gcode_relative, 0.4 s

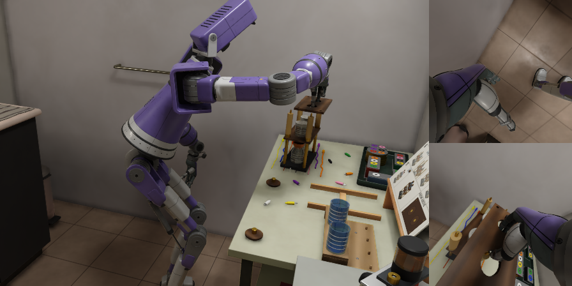R 575 7 1074, 0 0 -100, 42 91 0, 49, tips 15 13 124, 22 77 125, 7 78 125, -10 42 56. L 17 366 485, -53 -60 -59, -30 -52 80, 96, tips 15 12 123, 21 -106 124, 4 -106 125, -13 -107 122. Base. Camera 71 -1608 1512, 5 93 -37, 100 -3 5

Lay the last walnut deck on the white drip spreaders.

T1 G91 G1 X-2.6 Y77.5 Z-2.7 A-0.4 B-0.1 C-1.4 S34.0
T1 M100 (thumb) -1.0 0.9 -0.8
T1 M100 (index) 1.5 0.3 -0.5
T1 M100 (ring) 0.0 1.8 -1.5
